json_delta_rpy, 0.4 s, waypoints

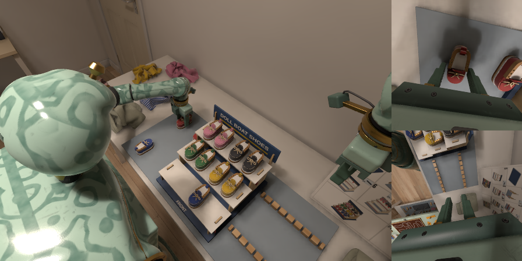R 504 -311 410, 0 0 -100, 100 0 0, 23. L 561 312 39, 0 1 -100, -4 -100 -1, 51. Base. Camera 145 -281 799, 42 50 -76, 75 -66 -2

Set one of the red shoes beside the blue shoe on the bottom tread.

{"right": {"position": {"x": -0.1, "y": -0.7, "z": -0.4}, "rotation": {"roll": 0.2, "pitch": 0.3, "yaw": -0.5}}, "left": {"position": {"x": -0.1, "y": -0.3, "z": 0.3}, "grip": 0.42}, "base": {"forward": 0.3, "left": -0.1, "turn_left": 0.0}}
